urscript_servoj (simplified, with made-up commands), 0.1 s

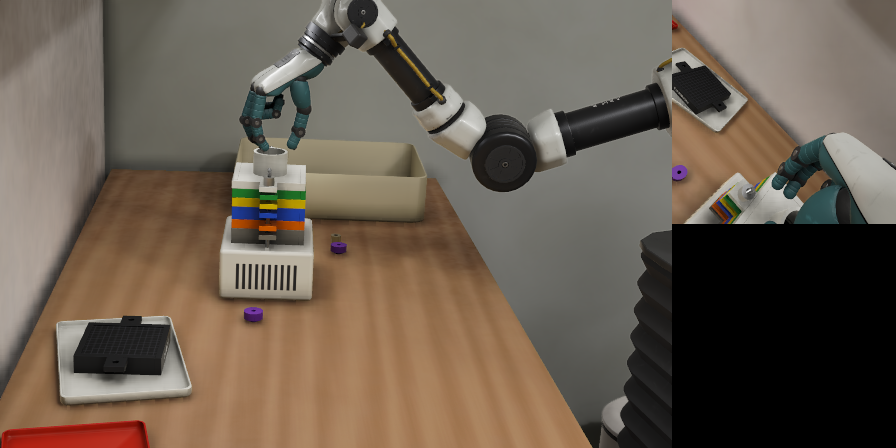R joints 65 15 76 16 -101 -6, 654 -339 239, 0 0 -100, 100 5 0, 28, tips 15 25 124, 24 68 125, 7 68 125, -10 40 66, -21 39 59. Torso joints 297. Base. Camera 948 1258 623, -23 -93 -30, -97 22 5
servoj([1.1404, 0.2625, 1.3235, 0.2713, -1.7545, -0.1051])
rq_move(181)
set_thumb([0.015, 0.025, 0.124])
set_index([0.024, 0.068, 0.125])
set_middle([0.007, 0.068, 0.125])
set_ring([-0.010, 0.040, 0.066])
set_little([-0.021, 0.039, 0.059])
set_torso([0.297])
set_base([0.000, 0.000, 0.0000])

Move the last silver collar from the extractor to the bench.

servoj([1.1469, 0.2173, 1.2687, 0.2596, -1.7095, -0.1433])
set_index([0.023, 0.069, 0.125])
set_ring([-0.010, 0.040, 0.065])
set_base([0.000, 0.000, 0.0002])
